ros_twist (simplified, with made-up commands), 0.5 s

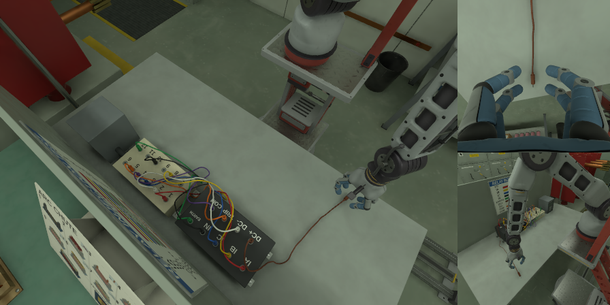R 434 394 95, 3 3 -100, -24 -97 -4, 39, tips 19 -28 147, 18 28 146, -18 28 146, -18 -28 146. Base. Camera 862 221 830, -36 -28 -89, -64 77 1

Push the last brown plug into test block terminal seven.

twist: {linear: {x: -0.020, y: 0.020, z: -0.078}, angular: {x: -0.04, y: 0.02, z: 0.02}}
gripper: {position: 0.040}
thumb: {thumb_x: 0.000, thumb_y: 0.000, thumb_z: 0.000}
index: {index_x: 0.000, index_y: 0.000, index_z: 0.000}
middle: {middle_x: 0.000, middle_y: 0.000, middle_z: 0.000}
ring: {ring_x: 0.000, ring_y: 0.000, ring_z: 0.000}
cmd_vel: {linear: {x: 0.000, y: 0.000}, angular: {z: 0.000}}
